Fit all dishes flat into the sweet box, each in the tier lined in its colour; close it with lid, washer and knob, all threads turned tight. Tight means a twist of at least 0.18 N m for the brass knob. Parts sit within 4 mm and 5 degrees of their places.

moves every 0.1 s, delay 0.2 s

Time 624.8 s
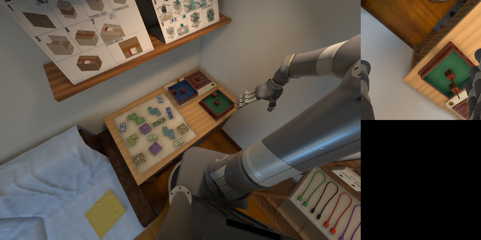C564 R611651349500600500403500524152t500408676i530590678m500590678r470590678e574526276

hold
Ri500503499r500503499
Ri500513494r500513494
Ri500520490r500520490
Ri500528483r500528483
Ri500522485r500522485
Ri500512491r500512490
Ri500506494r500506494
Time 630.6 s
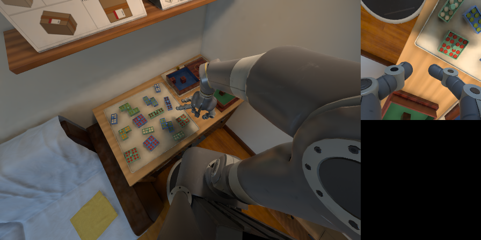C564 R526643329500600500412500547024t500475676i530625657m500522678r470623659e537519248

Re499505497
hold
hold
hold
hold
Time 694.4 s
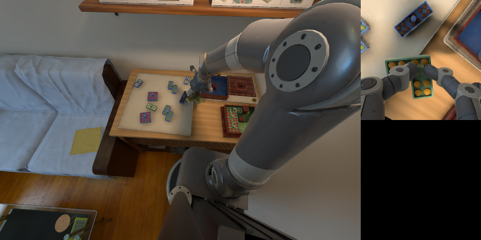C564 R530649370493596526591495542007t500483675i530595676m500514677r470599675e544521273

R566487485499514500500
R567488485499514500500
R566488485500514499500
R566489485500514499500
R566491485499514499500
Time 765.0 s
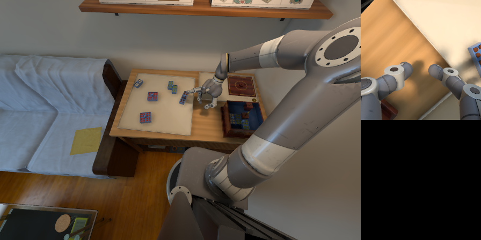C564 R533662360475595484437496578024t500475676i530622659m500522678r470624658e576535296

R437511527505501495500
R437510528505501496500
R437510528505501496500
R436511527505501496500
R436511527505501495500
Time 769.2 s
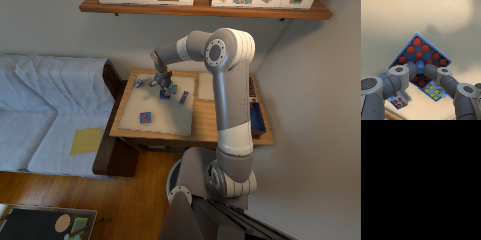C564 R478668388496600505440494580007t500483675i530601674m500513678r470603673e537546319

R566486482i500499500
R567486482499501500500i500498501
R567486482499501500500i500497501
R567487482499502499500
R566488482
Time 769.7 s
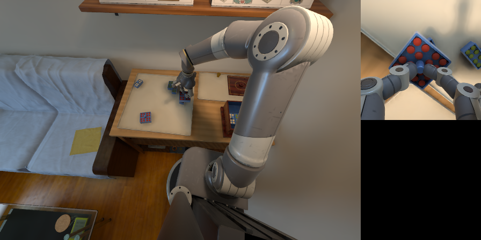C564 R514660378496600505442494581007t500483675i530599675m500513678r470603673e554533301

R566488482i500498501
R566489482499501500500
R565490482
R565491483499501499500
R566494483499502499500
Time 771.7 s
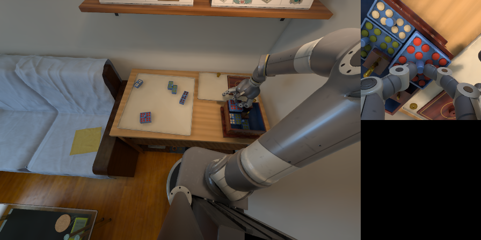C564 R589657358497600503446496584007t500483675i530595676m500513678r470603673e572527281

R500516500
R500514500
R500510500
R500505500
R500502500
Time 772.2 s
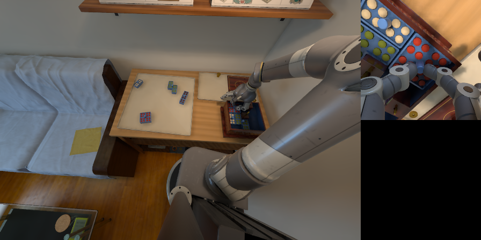C564 R589666358497600503446496584007t500483675i530595676m500513678r470603673e576530285

hold
hold
R500499499
hold
hold
R500500500t500511495m500482492r500503498
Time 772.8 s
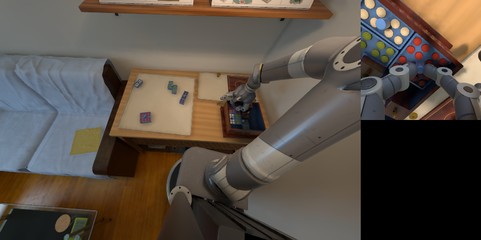C564 R589666358498600503446496584007t500483675i530595676m500513678r470603673e576530285

Rt500499500m500499500r500501500
Rt500498500m500501500
Rt500498500m500503500
Rt500497500m500503500
Ri500502499m500503500
Ri500504498m500503500r500501500
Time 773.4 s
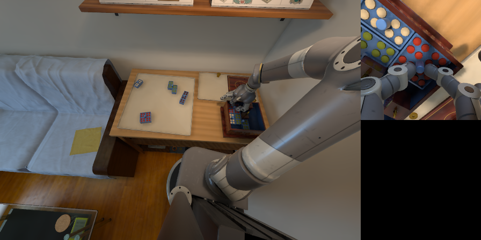C564 R589666358498600503446496584013t500480676i530595676m500516678r470603673e576530285

Rt500500499i500512494r500509494
R500498500t500501500i500511494r500508495
R500494500i500513492r500508495
R499490501t500497500i500514490m500504499r500506495
R497487501i500514490r500506495
R490487506t500497500i500511491m500503500
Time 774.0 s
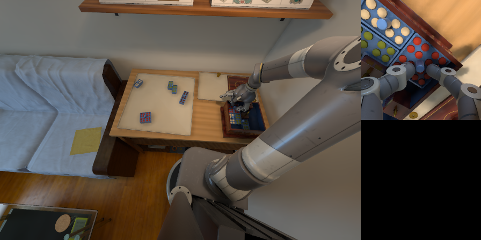C564 R589665358498600503446496584017t500479676i530609669m500519678r470611668e575529284

R479490513499500501500i500508494r500515488
R465494522498499502500
R453498529498498503500i500503498r500512490
R446502533498498504500
R443505535498498504500r500501499
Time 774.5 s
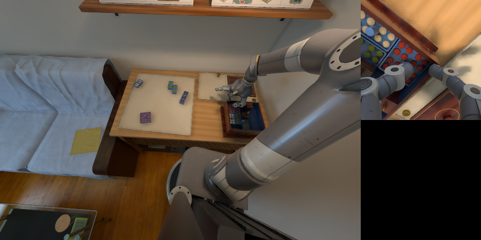C564 R577659365495600502445496584024t500476676i530624657m500523678r470622659e571530288

R442507536498498503500
R442509535499498504500
R442510535499498504500
R442511535499498504500
R441512536498498504500
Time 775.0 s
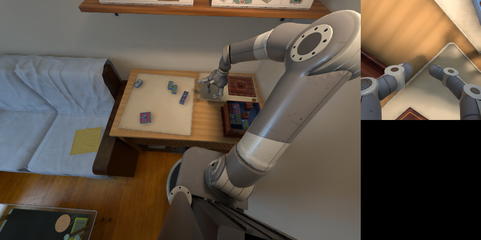C564 R546663384489599497443496582024t500476676i530625657m500523678r470624657e567540308

R442512535498498504500
R443512535499498504500e481534536
R443512535499499504500e478537535
R443512536499499504500e472540533
R444511536499498504500e467544531
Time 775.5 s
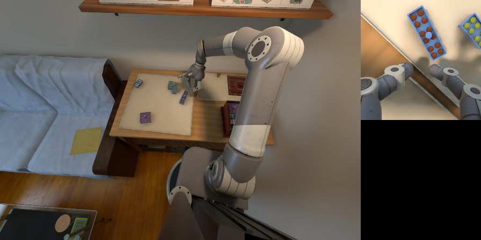C564 R513669403483598492440496580024t500476676i530625657m500523678r470624657e556558329

R449511532499498503500e467545526
R457510527500499503500
R470508520500499503500
R484505512
R494503506
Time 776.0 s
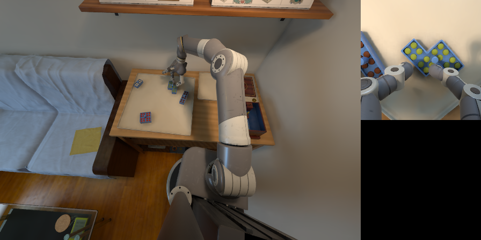C564 R485675419478597487438496578024t500476676i530625657m500523678r470624657e538582342

hold
hold
hold
R500500500
R500501500
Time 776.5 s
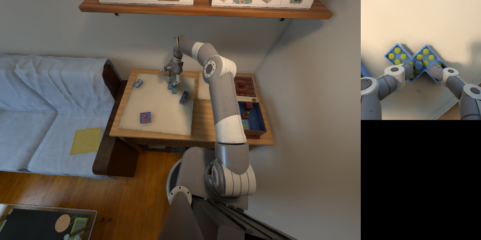C564 R483677422477597488438495578024t500476676i530625657m500523678r470624657e537584343

R500503500
R501506500
R501512500
R501516500t500504500m500495500
R500514500
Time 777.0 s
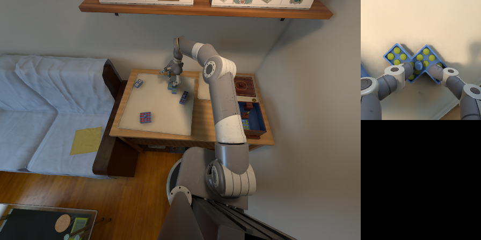C564 R483680422477596488438495578024t500476676i530625657m500523678r470624657e537585344

R500508500t500504500m500495500
R500503500t500504500m500495500
R500501500t500504500m500495500
Rt500504500m500495500
Rt500504500m500499499
Rt500503499m500492497r500499500
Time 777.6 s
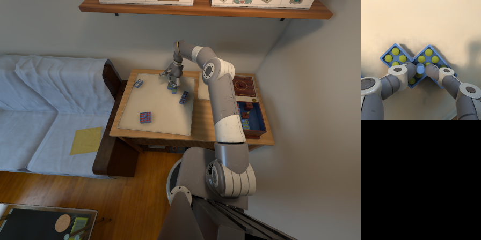C564 R483684422477596488438495578012t500481676i530625657m500516679r470624657e536587344

Rt500511495i500496503m500479490r500496503
R500500500t500518491i500493506m500467483r500493506
R501493500t500520490i500492507m500465481r500492506
R503485499i500492506r500492506
R510478494i500492506r500492506
R519476489t500515493i500492506m500474487r500492505
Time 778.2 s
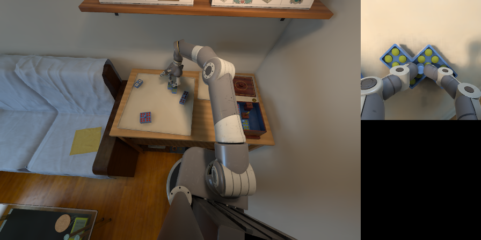C564 R483681422477597488438495578007t500484675i530617664m500514678r470615664e537585343

R535475482t500516493i500492505m500473487r500492505
R547476474t500518492i500493505m500470484r500492505
R556477469t500520491i500496502m500467482r500492505
R558478466i500497502r500492505
R559479466i500501499r500492504
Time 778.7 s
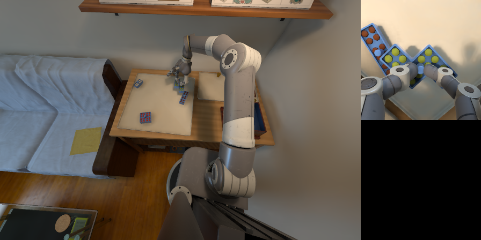C564 R503668411477597489438494578007t500484675i530607671m500514678r470604672e553564334

R560479466
R560479466
R560480467499499500500r500497501e528475465
R561480467e525478465
R561481467e519480465
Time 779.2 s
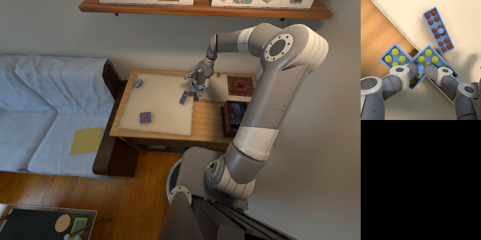C564 R536657392477597489438494578007t500484675i530603673m500514678r470596676e571546314

R560481466e515482466
R560481466e513484467
R560481467
R560483467
R560485467
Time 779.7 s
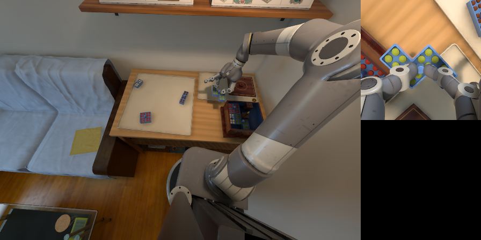C564 R565648376477597489437494578007t500484675i530603673m500514678r470594676e578537298

R560487468499499499500
R559490468
R555495470
R544503476
R531510483
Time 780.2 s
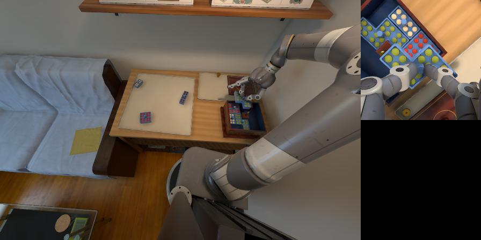C564 R601642357477597488437494577007t500484675i530603673m500514678r470594676e584532282

R516517491
R506522497
R502522500
R500517500
R500509500
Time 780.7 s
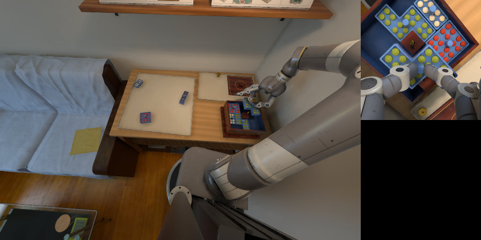C564 R609651352477597487437495577007t500484675i530603673m500514678r470594676e589535283

hold
R500500500
hold
hold
R500501500
R500503500
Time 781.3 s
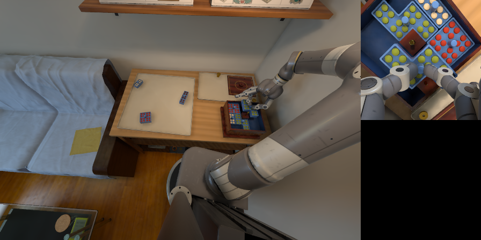C564 R609654352478597488437495577007t500484675i530603673m500514678r470594676e590536284

R500508500500500501500
R500513500
R500516500
R499517500
R499516500e509507503
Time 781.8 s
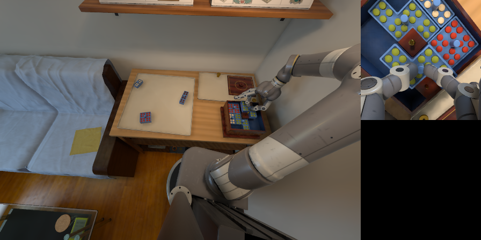C564 R609659352477596487437495577007t500484675i530603673m500514678r470594676e592538285

R500514500
R501510499
R500506499
hold
hold
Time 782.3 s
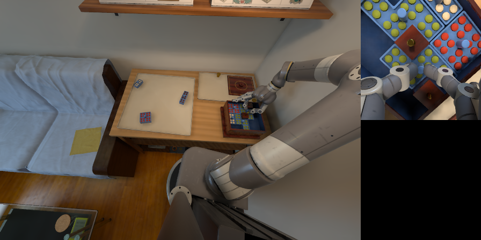C564 R609666352477596487437495577007t500484675i530603673m500514678r470594676e596541287

hold
Rt500511496i500503498m500482493
Rt500501500i500501500m500499500
Rt500498500m500501500
Rt500497500m500502500
R500500500m500502499
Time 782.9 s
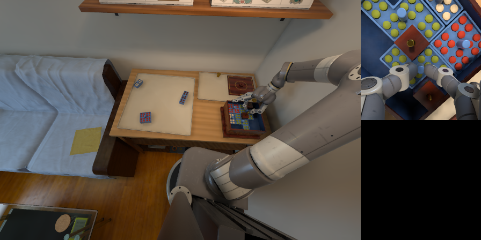C564 R609666352477596488437495577011t500482676i530603674m500516679r470594676e595541287

Rm500502499r500502499
Rt500499500i500501500m500502500r500504498
Ri500509494m500502500r500514493
R500498500t500499500i500512492r500517491
R500494500i500516488r500516490
R499489500t500496500i500513490m500504500r500516489
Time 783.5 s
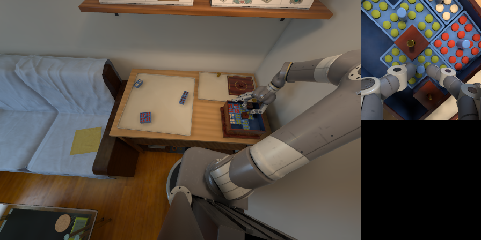C564 R609666352477596488437495577016t500480675i530607671m500519678r470603672e595541287

R497487501500499500500i500506495r500513490
R489488504500497499500i500505495
R477491509501495498500i500505496r500503497
R462493515503491497500r500504496
R448496521504487496500
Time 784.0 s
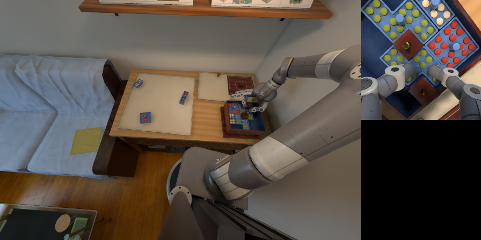C564 R604660354479597488433495574023t500476676i530622659m500522678r470620661e591537286

R440499524505486495500
R436501525505485495500
R436501525506485496500
R436503525507485497500
R436504524507485497500
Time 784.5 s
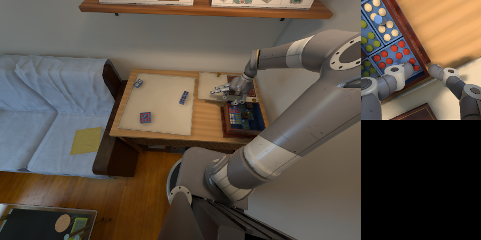C564 R573659366490599492416496554024t500476676i530624657m500523678r470621661e578533291

R437505524507485497500
R437505525507485498500e484506520
R436506525507484498500e484509522
R436506525508484499500
R436507524508485499500
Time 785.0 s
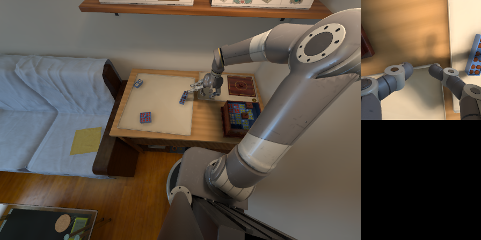C564 R537662380496600502404496526024t500476676i530624657m500523678r470621661e567536302

R438506524508485499500
R438507525508485500500
R438507525508485501500
R438507525508485501500
R438507525508485501500
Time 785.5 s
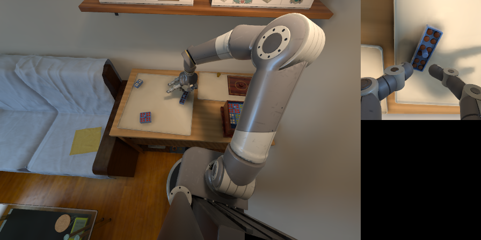C564 R502666394495599515400495497024t500476676i530624657m500523678r470621661e554543316

R438507525508484502500
R440507525508485502500
R440507526508485502500
R439507526507485503500
R439507526507485504500
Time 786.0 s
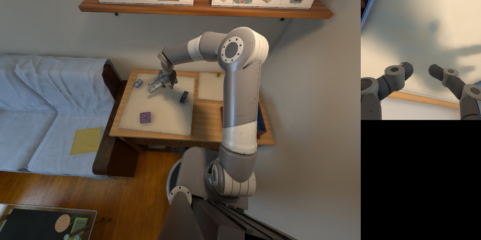C564 R468670407487596525405496468024t500476676i530624657m500523678r470621661e538556328

R440507526508485504500
R439507526508484504500e474540518
R440507527507484505500
R443507527506486505500
R447506524506487505500
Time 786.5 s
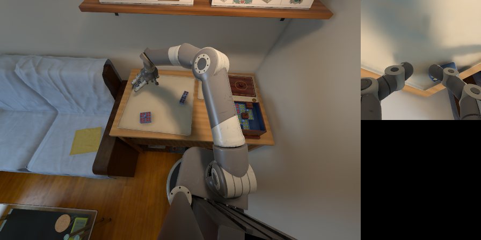C564 R436673419474592530418495443024t500476676i530624657m500523678r470621661e525572336

R454505521506488505500
R467505517505491504500
R482504511503495502500
R493502506
R499500503501500501500
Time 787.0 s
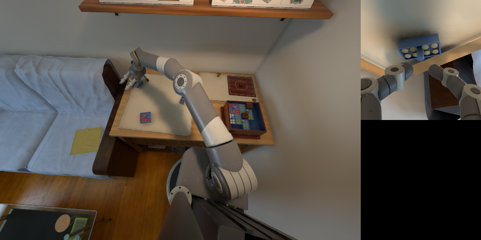C564 R411677429461587530432495427024t500476676i530624657m500523678r470621661e505599339

hold
hold
R500500500
R500501500
R500503500
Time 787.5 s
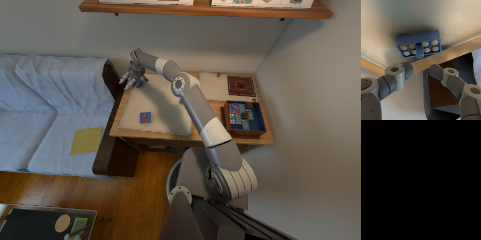C564 R410677430461587530432495427024t500476676i530624657m500523678r470621661e505600339

R500507500501499501500
R500513500
R501515500t500504500m500495500r500504496
R501511500
R501506501t500504500m500495500
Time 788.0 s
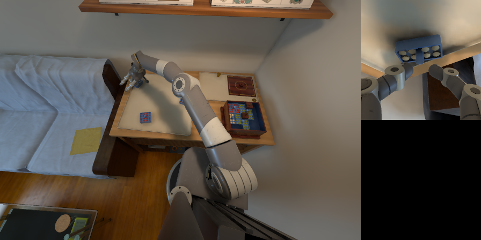C564 R410681430460586531433495426024t500476676i530624657m500523678r470621661e505601339

Rt500504500m500495500
Rt500504500m500495500
Rt500504500m500495500
Rt500501501m500500499
Rt500506497i500498502m500488495r500503497
Rt500514493i500495505m500476488r500499500
